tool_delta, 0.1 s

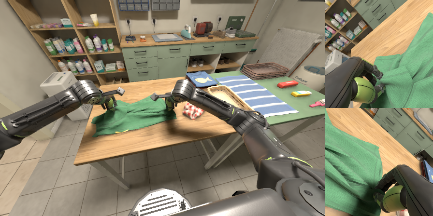R 36 428 419, 0 100 0, -22 0 98, 0, tips 15 45 121, 19 59 125, 4 57 125, -12 52 122, -28 54 110. L -260 413 401, -1 100 1, 21 1 -98, 0, tips 18 -45 122, 25 -59 126, 3 -57 125, -13 -52 122, -27 -54 109. Base. Head -12 45. Camera 470, 0 71 71, 100 0 0

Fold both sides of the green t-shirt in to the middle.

R499493492501500500500t504524487i500481492m500492497r500501500l500500500 L500507488499500500501t502474486i494519492m501509496r500500500l500501500 B500500500
